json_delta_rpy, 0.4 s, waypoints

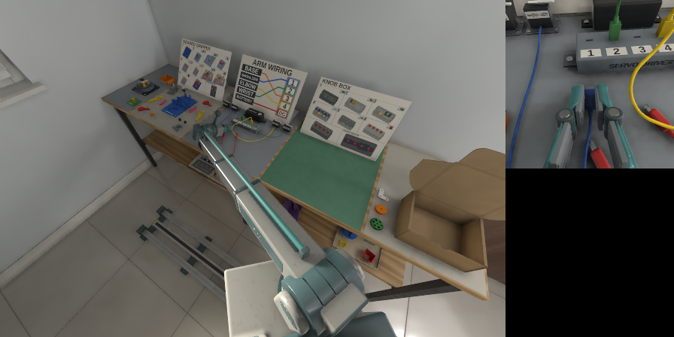R 912 134 824, 62 -64 -46, -72 -70 1, 12. Base. Camera 28 156 1561, 60 -11 -79, -19 -98 0

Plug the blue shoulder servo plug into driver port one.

{"arm": {"position": {"x": 1.4, "y": -1.8, "z": 40.5}, "rotation": {"roll": 14.8, "pitch": 14.6, "yaw": 2.7}, "grip": 0.00}, "base": {"forward": 0.1, "left": 0.1, "turn_left": 0.0}}
